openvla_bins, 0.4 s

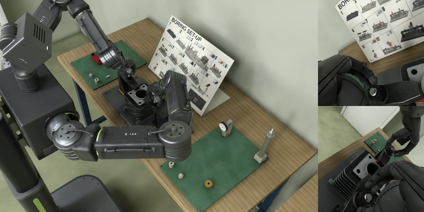R -16 -19 1325, 1 66 75, -66 -55 50, 31, tips 13 18 104, 20 61 106, 5 61 105, -8 34 56, -18 33 50. L -132 -134 1424, 0 65 76, -45 68 -58, 31, tips 13 -17 105, 20 -61 105, 5 -61 105, -8 -34 56, -18 -33 50. Base. Camera 1162, 0 -65 -76

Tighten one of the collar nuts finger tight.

128 128 127 129 120 121 98 128 128 128 128 128 128 128 128 128 128 128 128 128 128 128 128 128 128 128 128 128 99 128 128 128 128 128 128 128 128 128 128 128 128 128 128 128 128 128 128
